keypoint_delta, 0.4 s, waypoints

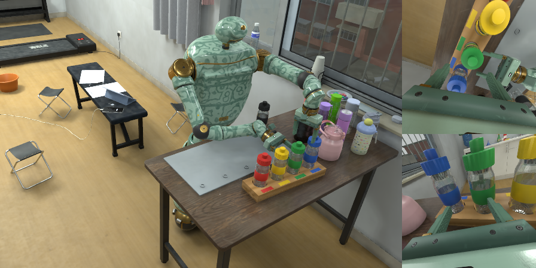R 488 998 1433, 70 21 -68, -70 1 -72, 82. L 514 862 1377, 1 100 -1, -70 1 71, 85. Base. Camera 1840, 3 54 84, 100 -6 0

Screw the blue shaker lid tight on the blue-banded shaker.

R541500523505500513514500505 L532480518468499422529501579 B500500500
